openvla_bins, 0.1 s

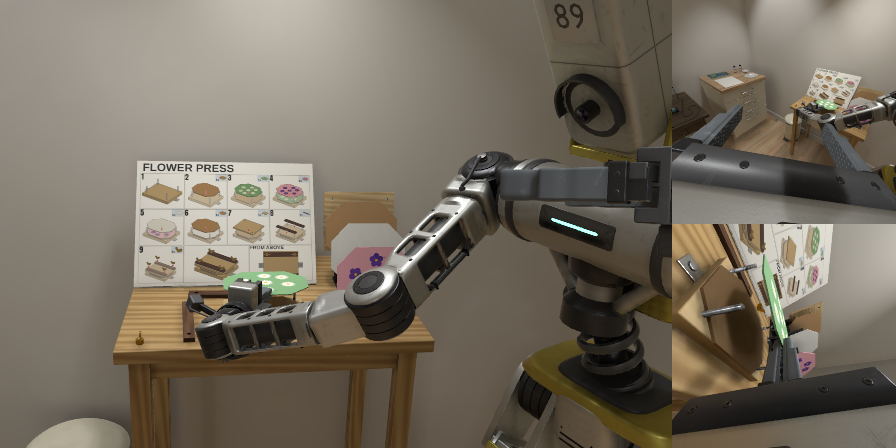R -138 138 1205, 26 -22 94, 4 -97 -24, 1. L 165 -26 470, -75 -4 66, 66 1 75, 110. Base. Camera 576, 5 -95 -29

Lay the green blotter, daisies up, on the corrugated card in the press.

128 131 129 128 128 128 0 128 128 128 128 128 128 255 128 128 128
